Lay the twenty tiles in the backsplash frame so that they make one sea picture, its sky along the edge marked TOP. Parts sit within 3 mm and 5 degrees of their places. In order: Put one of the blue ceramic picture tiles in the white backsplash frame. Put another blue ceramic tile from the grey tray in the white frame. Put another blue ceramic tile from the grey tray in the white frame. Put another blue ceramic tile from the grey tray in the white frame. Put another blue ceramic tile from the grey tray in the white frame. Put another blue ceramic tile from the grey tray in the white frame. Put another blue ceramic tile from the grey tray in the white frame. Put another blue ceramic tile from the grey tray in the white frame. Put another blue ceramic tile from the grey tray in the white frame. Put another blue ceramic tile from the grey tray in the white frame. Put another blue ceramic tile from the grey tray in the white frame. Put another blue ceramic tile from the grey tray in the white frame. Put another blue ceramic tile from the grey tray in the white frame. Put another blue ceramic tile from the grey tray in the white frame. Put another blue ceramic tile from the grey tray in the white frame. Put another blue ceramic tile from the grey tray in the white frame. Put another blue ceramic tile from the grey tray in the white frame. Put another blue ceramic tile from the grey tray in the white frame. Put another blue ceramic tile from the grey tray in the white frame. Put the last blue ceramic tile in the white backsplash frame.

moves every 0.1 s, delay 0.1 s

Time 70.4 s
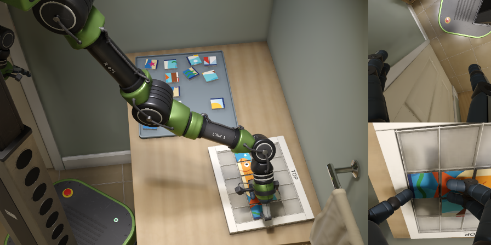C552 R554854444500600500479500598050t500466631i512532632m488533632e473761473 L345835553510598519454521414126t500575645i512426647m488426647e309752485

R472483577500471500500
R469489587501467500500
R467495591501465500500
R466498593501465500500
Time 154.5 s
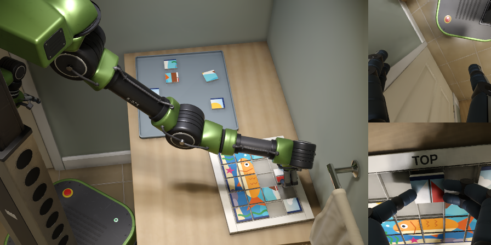C552 R578855471500600500517500401037t500472629i512527631m488527631e496782468 L345873553510598519454521414126t500575645i512426647m488426647e309790485

hold
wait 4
R498499501
R498498502
hold
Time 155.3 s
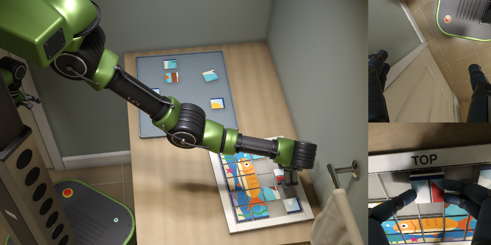C552 R578855471500600500517500401037t500472629i512527631m488527631e497781468 L345873553510598519454521414126t500575645i512426647m488426647e309790485

hold
hold
hold
R500499500
R501500500
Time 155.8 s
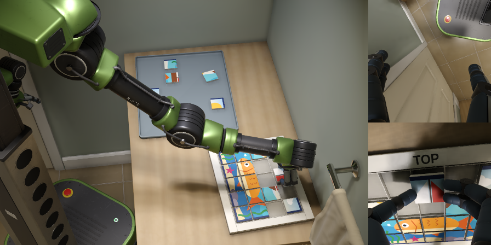C552 R577854472500600500517500401037t500472629i512527631m488527631e497781468 L345873553510598519454521414126t500575645i512426647m488426647e309790485

R502501500
R501502500
R500504500
R499506500
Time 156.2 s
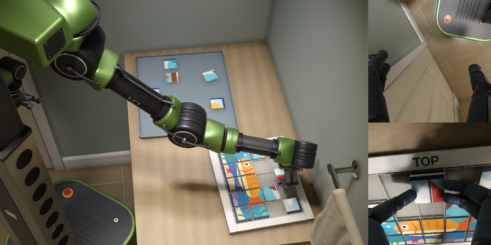C552 R578855472500600500517500401037t500472629i512527631m488527631e498780468 L345873553510598519454521414126t500575645i512426647m488426647e309790485

R498506500
R499505500t500506498i500496499m500496499
R499503500t500502499i500499499m500499499
Rt500499500i500501500m500501500
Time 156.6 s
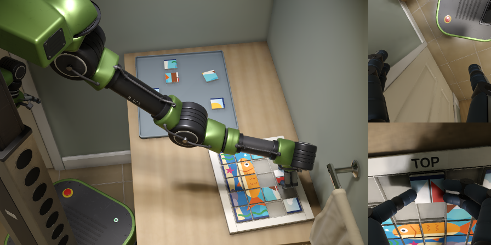C552 R578857472500600500517500401037t500472629i512527631m488527631e499780468 L345873553510598519454521414126t500575645i512426647m488426647e309790485

Rt500497500i500502500m500502500
Rt500496500i500504500m500504500
Ri500503500m500503500
hold
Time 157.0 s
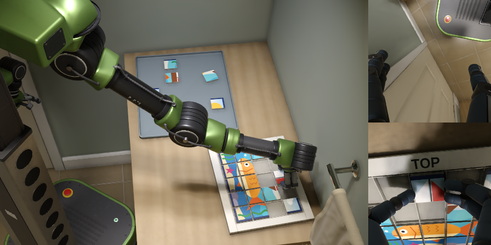C552 R578858472500600500517500401043t500470629i512530631m488529631e499779468 L345873553510598519454521414126t500575645i512426647m488426647e309790485

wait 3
R498494500
R497489502t500497502i500503501m500503501
R493483509
R486479520
